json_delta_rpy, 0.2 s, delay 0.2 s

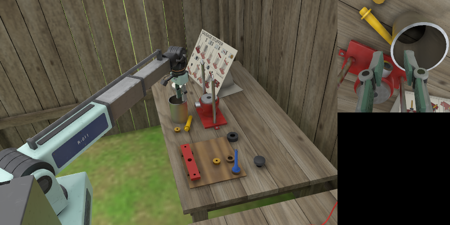R 650 -547 156, 0 0 -100, 87 50 0, 30. Base. Camera -569 -367 936, 82 -7 -57, -17 -98 -13

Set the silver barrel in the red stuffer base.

{}
